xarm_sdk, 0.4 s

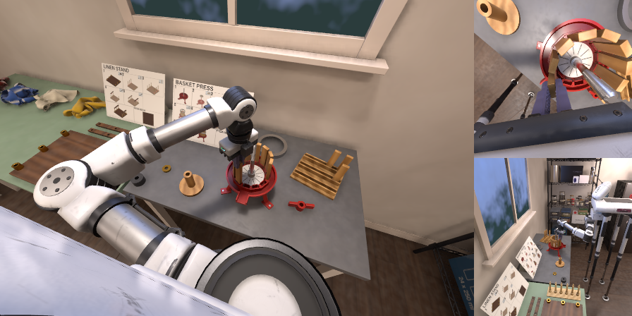R 586 139 230, 0 0 -100, 86 -50 0, 11. Base. Camera 242 25 693, 60 21 -77, 33 -94 0
arm.set_servo_cartesian([585.7, 139.2, 230.5, 179.9, 0.2, 59.8])
arm.set_gripper_position(85)
base.move(0.0, 0.0, 0.0)

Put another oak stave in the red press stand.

arm.set_servo_cartesian([585.8, 139.1, 207.2, 179.9, 0.2, 59.8])
arm.set_gripper_position(201)
